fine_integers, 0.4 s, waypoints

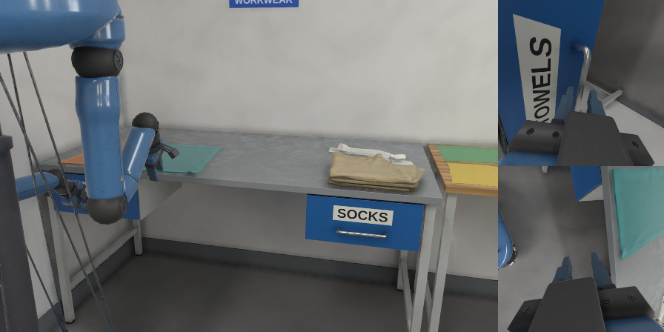R 445 -162 839, 50 14 -86, 87 0 50, 38. L 550 206 644, 71 0 -71, -71 0 -71, 29. Base. Camera -899 -855 1319, 92 25 -30, 26 -97 0
44476,-16241,83936,19337,20146,6679,3850,54991,20577,64370,-17628,17564,-7297,2892,0,0,0

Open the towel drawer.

44466,-16239,83936,19337,20147,6681,3850,56333,20573,62931,-17627,17558,-7298,2892,16,-5,0
